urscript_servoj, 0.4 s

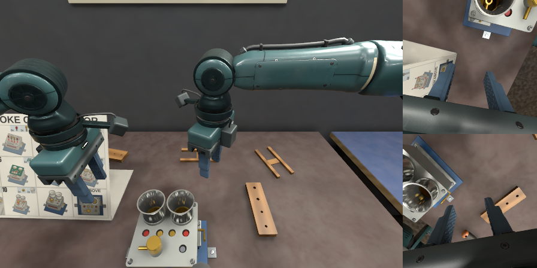R joints 108 20 -98 101 107 -85 19, 406 -22 212, 0 0 -100, 87 -49 0, 46. L joints 109 60 -96 128 104 -92 -23, 347 217 213, 0 -1 -100, -100 0 0, 46. Torso joints 374. Base. Head 0 37. Camera 116 0 517, 80 0 -60, 0 -100 0
servoj([1.8916, 0.3405, -1.7146, 1.7654, 1.8644, -1.4780, 0.3335]) # right
rq_move(149) # right
servoj([1.9044, 1.0464, -1.6813, 2.2259, 1.8135, -1.6040, -0.3966]) # left
rq_move(148) # left
set_torso([0.374])
set_base([0.000, 0.000, 0.0000])
set_head([-0.0017, 0.6461])

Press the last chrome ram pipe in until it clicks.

servoj([1.8666, 0.2375, -1.7246, 1.5543, 1.8617, -1.4918, 0.2273]) # right
servoj([1.9002, 1.0816, -1.6818, 2.2198, 1.8022, -1.6188, -0.4364]) # left
set_base([0.000, 0.000, -0.0001])
